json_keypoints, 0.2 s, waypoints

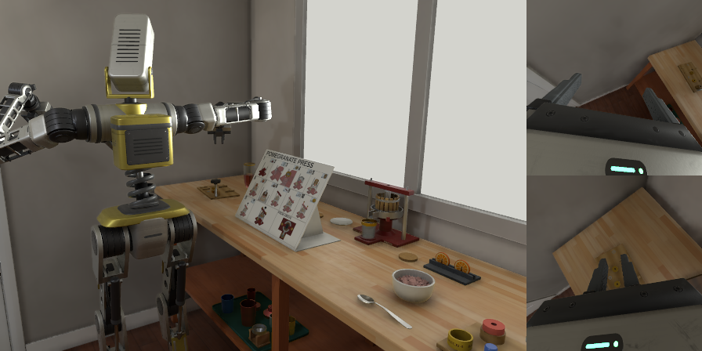R 445 -529 260, 57 -26 -78, -41 -91 0, 24. L 516 215 379, 63 -44 -64, -58 -82 0, 110. Base. Camera -1417 394 551, 82 -52 -22, -54 -84 0
{"right": {"points": [376.2, -497.7, 353.8, 453.7, -508.5, 260.1, 435.5, -548.8, 260.1]}, "left": {"points": [440.4, 267.1, 456.7, 478.3, 161.4, 379.2, 553.1, 267.7, 379.7]}, "base": [0.0, 0.0, 0.000]}

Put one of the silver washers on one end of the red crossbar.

{"right": {"points": [392.6, -490.2, 314.6, 455.9, -494.7, 210.4, 437.9, -535.1, 210.6]}, "left": {"points": [441.2, 268.8, 455.7, 478.4, 161.6, 379.8, 553.8, 267.6, 378.6]}, "base": [-0.6, 0.0, 0.000]}
